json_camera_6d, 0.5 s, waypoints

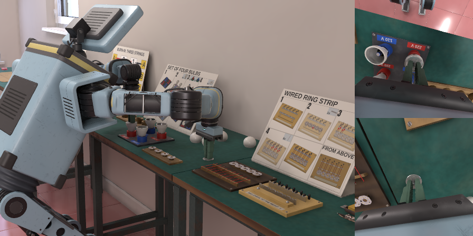R 119 142 1898, -1 97 24, -54 -21 81, 8. L -199 7 2163, -1 97 23, -54 -20 82, 8. Base. Camera 603, 1 -97 -24
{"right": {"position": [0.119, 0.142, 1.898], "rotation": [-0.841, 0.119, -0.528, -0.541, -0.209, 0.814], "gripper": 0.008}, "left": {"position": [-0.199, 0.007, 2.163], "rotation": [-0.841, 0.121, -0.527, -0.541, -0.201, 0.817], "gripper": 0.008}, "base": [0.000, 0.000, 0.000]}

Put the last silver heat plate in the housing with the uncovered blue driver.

{"right": {"position": [0.119, 0.142, 1.898], "rotation": [-0.841, 0.118, -0.528, -0.540, -0.210, 0.815], "gripper": 0.000}, "left": {"position": [-0.199, 0.013, 2.164], "rotation": [-0.841, 0.122, -0.527, -0.541, -0.200, 0.817], "gripper": 0.000}, "base": [0.000, 0.000, 0.000]}
